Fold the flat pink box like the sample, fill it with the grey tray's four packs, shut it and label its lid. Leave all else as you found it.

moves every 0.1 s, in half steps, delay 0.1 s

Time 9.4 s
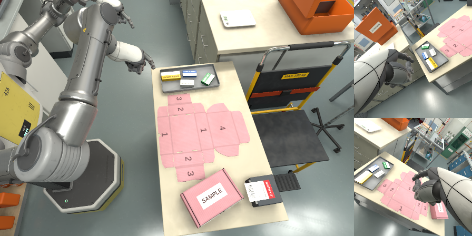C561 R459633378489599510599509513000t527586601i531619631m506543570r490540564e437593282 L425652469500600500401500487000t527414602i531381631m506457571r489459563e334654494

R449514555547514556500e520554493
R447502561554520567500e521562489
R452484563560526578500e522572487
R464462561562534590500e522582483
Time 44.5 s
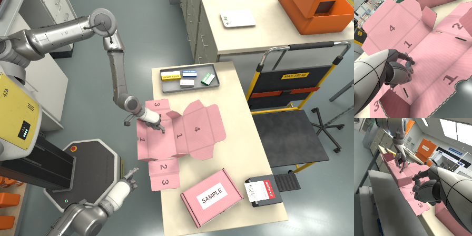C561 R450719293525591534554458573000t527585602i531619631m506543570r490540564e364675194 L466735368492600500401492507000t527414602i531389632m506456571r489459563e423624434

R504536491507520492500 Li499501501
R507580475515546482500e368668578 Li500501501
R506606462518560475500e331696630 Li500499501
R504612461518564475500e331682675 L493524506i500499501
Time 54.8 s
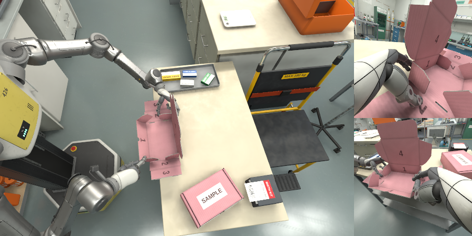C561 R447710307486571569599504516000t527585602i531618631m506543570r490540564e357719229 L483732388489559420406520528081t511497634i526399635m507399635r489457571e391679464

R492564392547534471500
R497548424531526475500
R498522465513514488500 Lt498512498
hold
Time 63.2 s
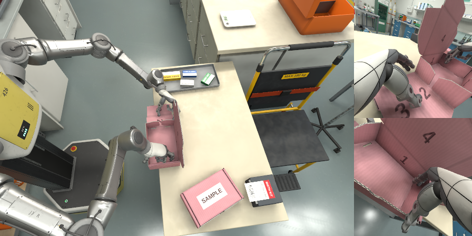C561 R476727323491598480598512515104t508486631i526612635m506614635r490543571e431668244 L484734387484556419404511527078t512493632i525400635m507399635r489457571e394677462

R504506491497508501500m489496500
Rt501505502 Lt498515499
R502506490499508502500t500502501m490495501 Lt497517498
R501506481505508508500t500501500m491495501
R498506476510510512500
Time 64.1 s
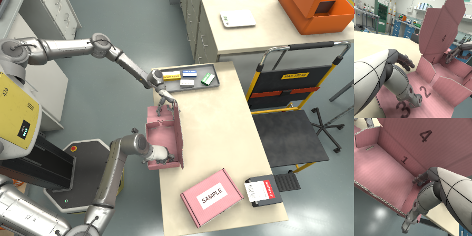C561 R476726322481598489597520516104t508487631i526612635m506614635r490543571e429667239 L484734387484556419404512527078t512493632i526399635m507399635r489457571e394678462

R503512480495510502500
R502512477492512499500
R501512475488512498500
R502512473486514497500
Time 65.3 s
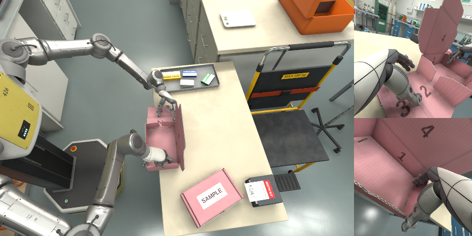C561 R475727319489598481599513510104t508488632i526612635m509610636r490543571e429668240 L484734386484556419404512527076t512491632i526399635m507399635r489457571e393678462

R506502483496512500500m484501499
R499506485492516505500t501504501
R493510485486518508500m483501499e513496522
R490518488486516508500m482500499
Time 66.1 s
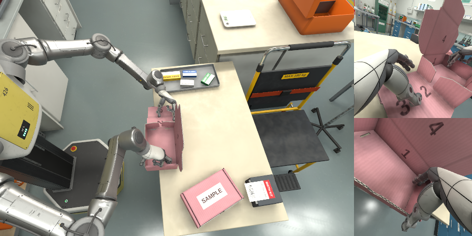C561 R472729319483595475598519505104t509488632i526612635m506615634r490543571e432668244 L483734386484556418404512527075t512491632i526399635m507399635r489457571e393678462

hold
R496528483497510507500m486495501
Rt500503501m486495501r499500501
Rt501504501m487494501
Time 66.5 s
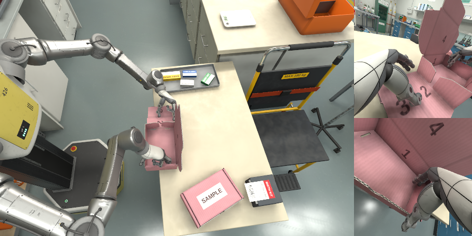C561 R472729320484595474598518505104t509488632i526612635m505615635r490543571e432668245 L483734386484556418404512527075t512490632i526399635m507399635r489457571e393678462

hold
Rm487493501r498500500
Rm488493501
R493514485
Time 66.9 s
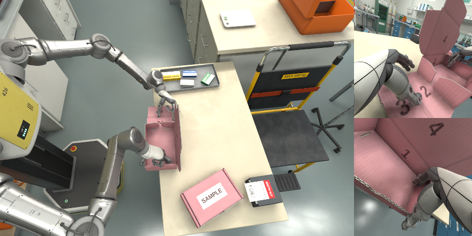C561 R472729319484595474598517505104t509490633i526612635m506615635r489543571e432669245 L483734386484556418404512527075t512490632i526399635m507399635r489457571e393678462

R490494488499508508500t500502500m488492501r499501500
R492468486512494502500t500503500 L498514510
R499442487529476492500t501503500 L498498512m500499500
R506440485533456491500 L505486526t497521497i500496500m500496500
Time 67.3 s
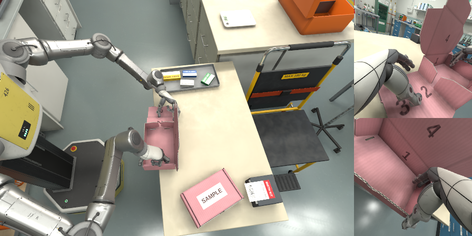C561 R471725319485597480598518513103t509492633i526612635m502611636r488544571e430667241 L484734386484556419404512527076t512492633i526399635m507399635r489457571e393678462

R509448486530440494500e459454416 L514476542t497523497i500492500m500492500
R510466497520438497500t500499501m499499500r501500500e473456443 L508474559500500494500t498513499i500491500m500490500
R510484502511444500500t499497501m508504500e488464470 L489480575500496496500t500501502i500496500m500492500
R511494504504444501500m510505499 L446486559496480494500t501495503i500496500e408526555
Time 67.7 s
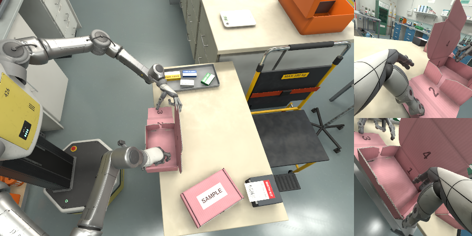C561 R474716318494600492584509554101t509492633i525612635m495607636r489544571e423659225 L485729396486557419405514527104t508517630i526390635m507390636r489457571e392675465

R511498504501440503500t500498500m508505499 L399488528493462489500e343560569
R510500502500440504500m506502500 L369488506492452486500
R510502502499442504500 L362488497490450486500
R513508501499446502500m502500500 L364502502489452489500
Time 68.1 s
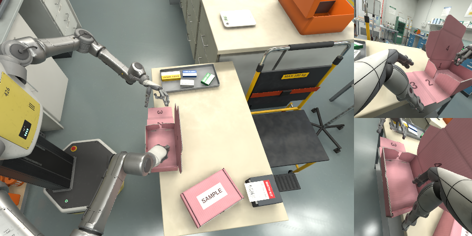C561 R476716318495599490553512584104t509490633i525612635m506613635r489544571e424650224 L465727402513554417403522499104t509511633i526388635m507387635r489457571e363683478

R515512501499450502500 L369520512488454491500
R515534501497452501500 L387530517488460491500
R513560505497450501500 L409530519489468494500
R512574502497460501500 L446522512493480497500
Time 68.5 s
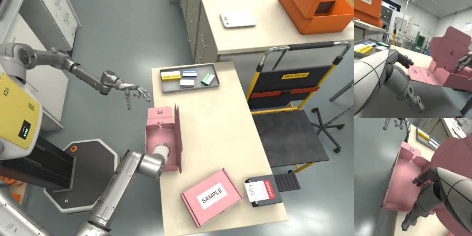C561 R479722319498599487518513597104t509490633i525612635m507612635r489544571e429648229 L441730405542547422409527468104t509510633i526387635m507387635r489457571e320706467

R508572501498474499500 L480512503
R504560500500488500500
R500544500 L498500499500500500500
R496538499m499502501
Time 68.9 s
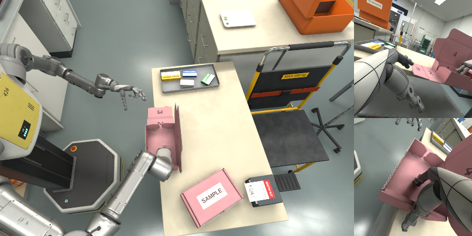C561 R482734320500599488501512599104t508488632i525612635m508611634r489544571e431655236 L437732406547545424412527462104t509510633i526387635m507387635r489457571e308712458

R497536497t500503501
R497534497m498504503
Rt501505502i500501500m498505503
Rm498506503
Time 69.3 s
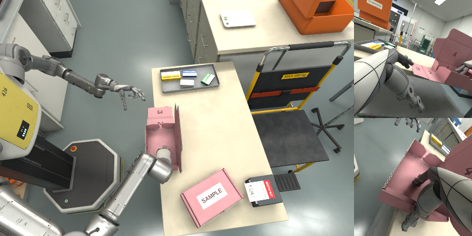C561 R482734320501600491501509600104t509489633i525611635m508609633r489544571e430657235 L436732406547545424412527462104t509510633i526387635m507387635r489457571e308712458

Rm497508503
Rm497508503
Ri500502499m497509503
Rm496510503
Rm496511502 L504500500
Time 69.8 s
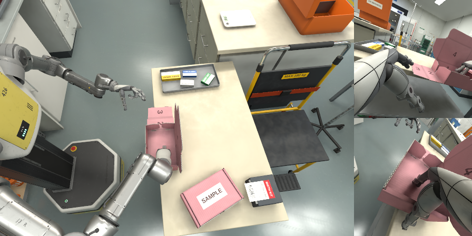C561 R482734320502600492501508600102t509491633i525610636m508608635r489544571e430657235 L436732406547545424412527462104t509510633i526387635m507387635r489457571e308712459

Rm496512502
Rm496513502 L502500501
Rt500501500i501504499 L502516494501498498500
Rm495514501 L507562475502490494500
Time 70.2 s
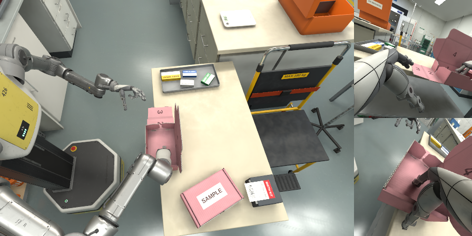C561 R482734320502600493501507600101t509491633i525609636m508608636r489544571e430657235 L436732406547545424412528462104t509510633i526387635m507387635r489457571e308712459

L516596459505484491500
Rt500499500m495515500 L527586450505486493500
Rm495516499 L539550453504490495500
Rt500499500m495516499 L543508461
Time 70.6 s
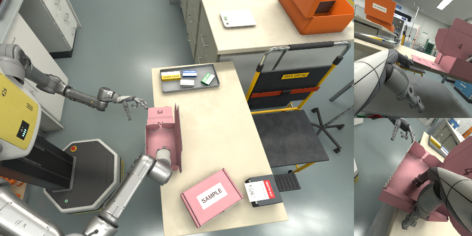C561 R481734320502600493501507600104t509490633i526613635m507609636r489544571e430657235 L442749396557544430418534455104t509510633i526387635m507387635r489457571e309728430

Rm494516499 L537470471504498500500
Rm494516499 L522436481504500500500
Rm494517499 L513418482507502498500
L514418473508504497500e532486551
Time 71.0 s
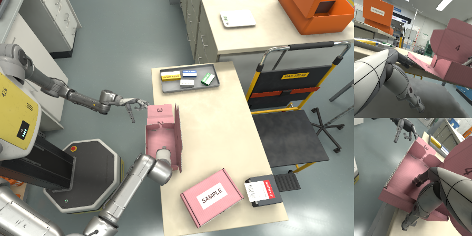C561 R481734319502600493501507600104t509490633i526613635m507610635r489544571e430657235 L447739392558546432418536455104t509510633i525388635m507387635r489457571e313728431

L521424461508504495500e545492539
L532434450509506493500e561496525
Rm494518499 L542446445509508493500
L552462443505512493500
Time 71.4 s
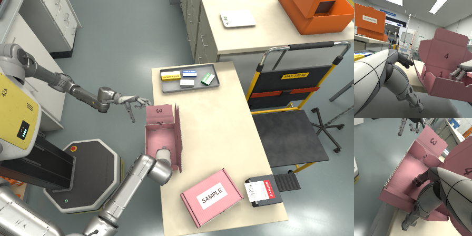C561 R481734319502600493501507600104t509490633i526613635m507610635r489544571e430657235 L452724382557548433419542461104t509510633i525388635m507387635r489457571e322727439

L557472440497516492500
Rm494518498 L557482440488520493500
Rm494519498 L551490445484528496500i501501500
L543498459485538501500i501502500
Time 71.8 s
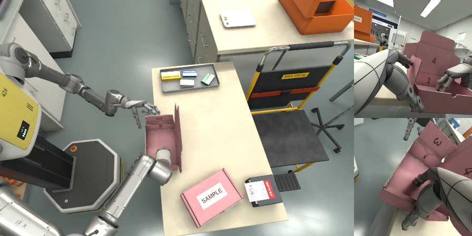C561 R481734319502600493501507600104t509490633i526613635m507610635r489544571e430657235 L463718369551542425416545469104t509510633i525388635m507387635r489457571e339727437

Rt500499500 L536508473486544510500i500503501
Rm493518498 L524516481485544522500i500505502
Rm493519498 L515520484493540529500i500500501
L510514485510532530500i500498499
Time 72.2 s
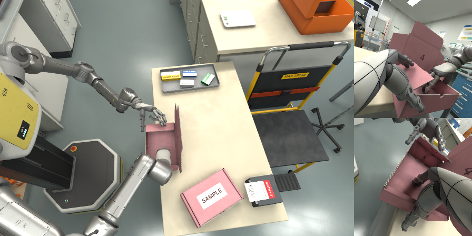C561 R481734319502600493501507600104t509489633i526613635m507610635r489544571e430657235 L468719362521536409407535492104t509510633i526392636m507385635r489457571e359716450

Rt500501500 L507506488528524528500i500496499m499503501
L505502491543512527500m499504501
L506502489550502525500
L506504489553498524500m498504500e616326510
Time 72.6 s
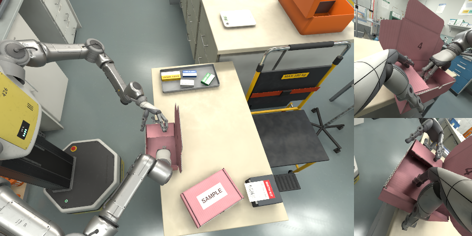C561 R481734320501600493500507600104t509490633i526613635m507610634r489544571e430657235 L468722360501560420401513509104t509510633i526387635m508386635r490457570e386681466

L504506489554496522500r500499501e613328483
L505508491554496521500m498503500e606340457
L503508493549496517500r499499502e587368445
L501506496530498511500
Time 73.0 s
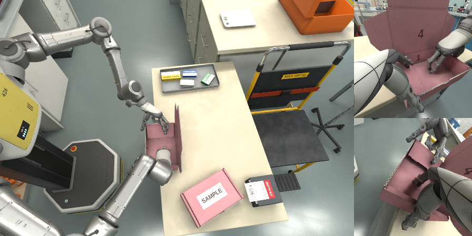C561 R481734319501600493500507600104t509490633i526613635m506611634r489544571e430657235 L469723360494582444400497506104t509510633i526388635m508388635r490456571e402656463

Lm497502501
Ri499499500m496505501
Rm498496503
Rm502489505
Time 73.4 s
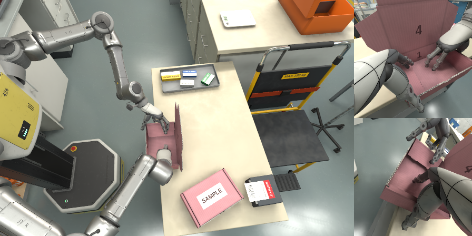C561 R482735320501600493501507600104t509490633i525612635m500632631r489544571e430658235 L469724361492587451400494505104t509510633i526388635m507388635r489456572e408646459

Rm504485506 Lr501501500
Rm505482506 L500506496511500506500r501501499
Rm505478506 L500510496524498511500
Rm506475506 L500510496533498515500
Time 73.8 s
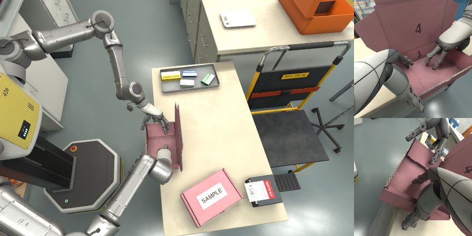C561 R482735321501600493502507600104t509490633i526611635m500631632r489544571e430658235 L470724361491589456400492504104t509510633i526388635m507388635r489457572e410644457

Rm506472506e510502519 L501508498534498517500m498501500e548420424
Rm506469505 L501508498534498517500e545422416
Ri499503499m505468505 L501506498535498515500
Rm505468504 L497506501534496511500
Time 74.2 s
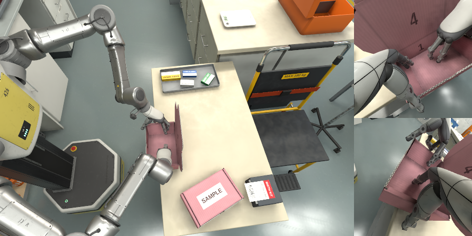C561 R482735321501600494502506600104t509490633i526609636m503624632r489544571e430658235 L470726362481596478402481499104t509510633i526388635m506388635r490457571e419628443

Ri499505498m504468504 L497504503536496507500m499501501r499499500
Rm504469504 L497506507535496505500
Ri499505498m503471504 L498506512532496501500
L497506518526494499500
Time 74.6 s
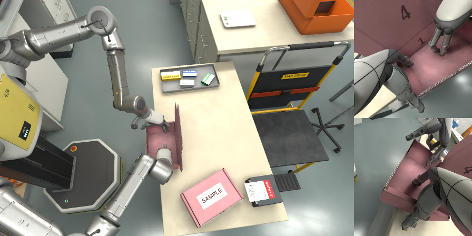C561 R482735321501600494502506600104t509490633i525610636m508612634r489544571e430658235 L469726362478597501403478493104t509510633i526388635m512386635r489456571e424619428

Ri499506498m501477504 L497506525520492497500e508488469
Rm500480504 L497506531515490495500m490503501
Ri500503498m499483504 L494506532511490493500m489503501
Ri501499500m499486504 L497506531511490493500m488504500
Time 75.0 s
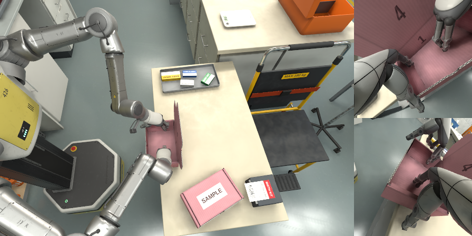C561 R482734321502600493501507600103t509490633i525615634m510604635r489544571e430657235 L468726365481597512402483489104t509510633i527388635m515386635r489456571e426617422

Ri501498501m498489504r500499500 L499504532511490493500m487504500
Rm498495504 L499506525508490497500m486504501
Rm498500504 L500506522m484505501
Rm499504503 Lm483506502
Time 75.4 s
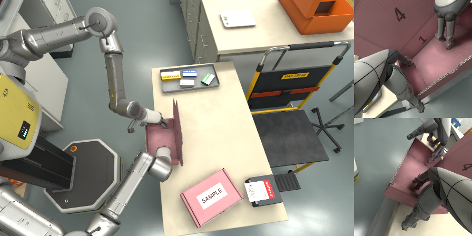C561 R482734322502600491500509600099t509490633i526613635m508597636r489546572e431657236 L468726368486598516401487489104t509510633i527388635m515385634r489456571e426617422

Rm498507503r501497499 L501508520504488501500m482507501
Rm498510503 Lm481508502
Rm498513503r501496499
Rm498516502 Lm479509502
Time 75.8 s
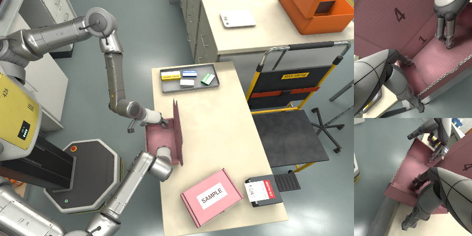C561 R482734321502600491499510600099t509490633i526613635m507598636r489546572e431657237 L468726368486598516401488489104t509510633i527388635m515386635r489456571e426617422

Rm498519501r500495499 Lm478509501
Rm498522501 L499508513500488504500
Rm498525500r500494499 L499506504495490507500m478510501
Rm498527499r501494499 L498506499489490511500
Rm497529498r501494499 L499508502484490515500m481512501
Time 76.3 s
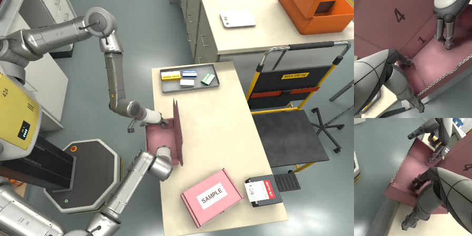C561 R482734321502599490499510599099t509490633i526613635m507598636r489546573e431656237 L468726367485598514401486490104t509510633i526388635m511385635r489456571e426617423

Rm497531497 L499510508486490514500m484513501
Rm497533496r501493498 L498512512494488511500m488514502
Rm497534496 L496514516m488515502
Rm497536495 L495516519504488506500m489515502
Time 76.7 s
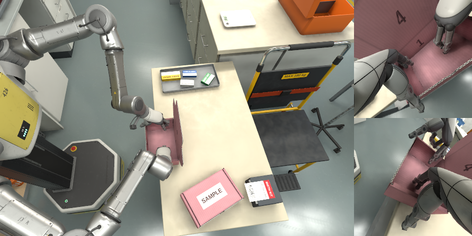C561 R482734321502599489499511599100t509490633i526613635m507599635r489545573e432656237 L468725365479598505402480491104t509510633i526388635m503384634r489456571e425617426

Rm497537494r501493498 L494516521509488504500m490515502
Rm497539493 L491516524513486501500m490515502
Rm497539493r502492497 L490514526513484501500m490515502
Rm497535493 L491514529513482499500m489516502
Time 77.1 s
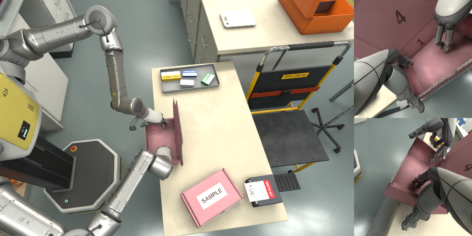C561 R482734321502599488499512599103t509490633i526613635m506605634r489545573e432656237 L468725366481598509402482490104t509510633i526388635m506385635r489456571e425617425

Ri500499500m498530494r501492497 L493512529513484499500
Rr501492496 L494512528511484498500m484517502e505500481
Rm499516497r501492497 L495510526509484499500m482517502
Rm502485505r501492497 Lm480517502
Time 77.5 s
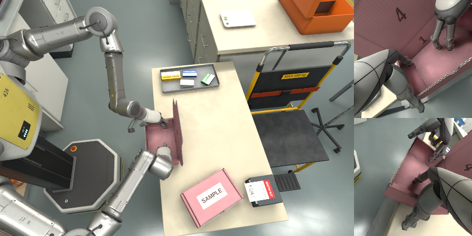C561 R482734322501599489498511599104t509490633i525612635m504638628r489544571e432656238 L467726368486598515402488487104t509510633i527388635m516386635r489456571e426616422

Rm503477507 Lm479518502
Ri501501500m502479506
Rm501483504 Lm479518502
Ri501503499m501482504r500494498 Lm479519502
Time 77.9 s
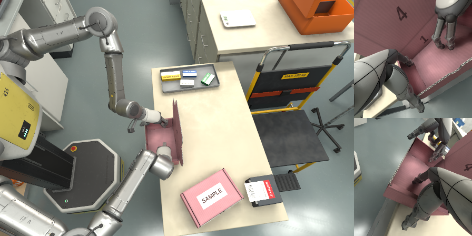C561 R482734322500599490498510599104t509490633i525610635m506626632r490542571e432657238 L467726369486598516402488486104t509510633i527388635m516386635r489456571e426616422

Rm501481504r500495498
Ri501505498m501480504 L495510513506486507500m479519501
Rm501479504 L497512503510484512500i499499500
Ri500505498m500479505 L493520497511484517500
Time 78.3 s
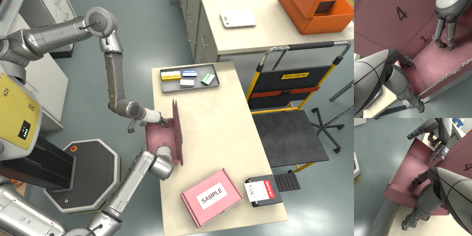C561 R482734323501600490499510600104t509490633i526610635m507620632r489542571e432657237 L467726368485597517402487485104t509510633i527389635m515387635r489456571e426615419

Ri500501499m500479505r501496498 L488528498509488516500i499499500
Ri499498501m499479506 L484536503506490513500m483518501
Ri500499501m499478506r501497499 L482538508m485517501
Rm499477506 L484534513m487516502
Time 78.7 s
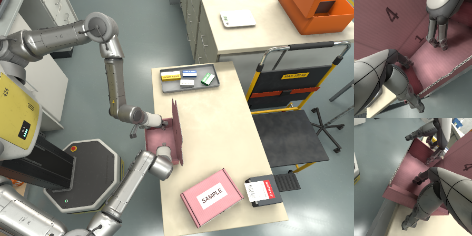C561 R482734323502600491499509600104t509490633i526613634m508618633r489542571e431657237 L467728365479595521403482484104t509510633i526388635m506390634r489456571e427617415

Rm499475505r500497499 L487526517m488514502
Rm498474505r500497499 Lm489511502r501500500
Rm498473504 Lm489509502
Rm498472504r500498499 Lm489507502r501501500
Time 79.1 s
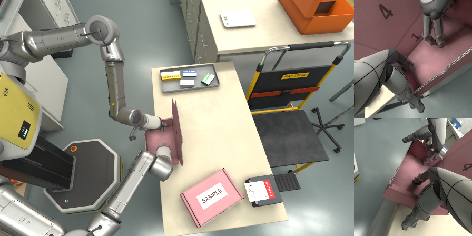C561 R481734323502600492499508600104t509490633i526613635m508618634r489542571e431657237 L466730364479595522403482484102t509510633i526389635m503394635r489456571e428619413

Rm498471504 Lm490506502
Rm498470504 Lm492505502
Rm498469504r501497499 L493518519m492502501
Rm498468504r501497499 L493524519500488506500m492500501
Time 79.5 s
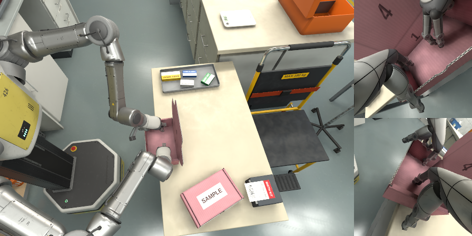C561 R481734323502600492499508600104t509490633i526613635m508618634r489543571e431657237 L466730364478595522403482484101t509510633i526389635m503396636r490457572e428619413

L493530519m491498501
Rm498467503 Lm491496500r500499500
Lm491495500
Lm492493499
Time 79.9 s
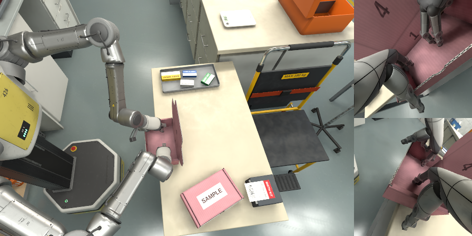C561 R481734323501600493499507600104t509490633i526613635m508618634r489543571e431657237 L465732364478595522403481483102t509511633i526389635m503395637r490457571e428620413

Rm498466502 Lm492492499
Lt500499500m493491499r500499501
Rm497466502 Lm493490499
Rm498469502 L497518520m493488499
L497524520m494487499
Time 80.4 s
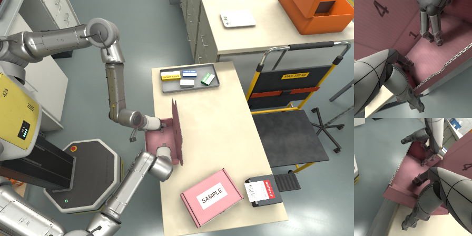C561 R481734323501600492499508600104t509490633i526613635m506611634r489543571e431657237 L465732364477595523403481483102t509510633i526389635m503394636r489457571e428620412

Rm499477502 L497530520m494486498
Rm500481503r501497500 Lm495486498
Rm500486503 Li500497499r500500501
Rm500491504 Lm496489498
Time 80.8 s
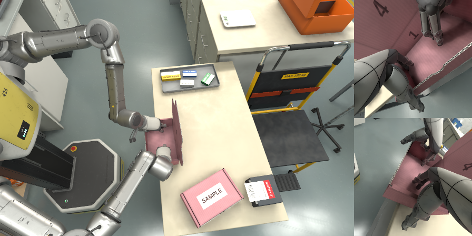C561 R481734322501600491499509600100t509490633i526613635m505599635r489543571e431657237 L465732364479595523403482483104t509510633i525390636m503388636r489456571e428621412

Rm500496504 Li500496499m497491498
Rm501498504 Lm497492498
Rm501501504 L497526520i500496499m498495498r501499501
Rm501504504
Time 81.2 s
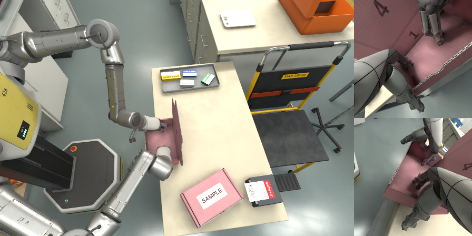C561 R481734322501600490499510600099t509490633i526613635m506598635r490544572e432657237 L465732364479595523403483482104t509510633i525389635m504382635r489457571e428621412

Rm501507503r500496498 Lm499499499
Rm501510503 Li501496498m500501500
Rm501513503 L497524520i501495498m500502500
Rm501515502 L499516521491492507500m501503501
